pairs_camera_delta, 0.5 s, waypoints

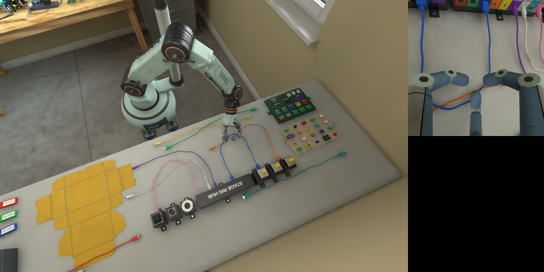R 131 20 1039, -1 90 43, -97 -11 20, 25, tips 0 -21 132, 18 10 132, -18 10 132. Base. Camera 1019, -4 -44 -90

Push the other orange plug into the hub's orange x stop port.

position x=-53 y=+3 z=+21 rotation rx=+15.0 ry=-4.2 rz=+32.0 grip=+1 index index_x=+1 index_y=+0 index_z=+0 middle middle_x=+0 middle_y=+0 middle_z=+0 | base forward=+0 left=+0 turn_left=+0.0
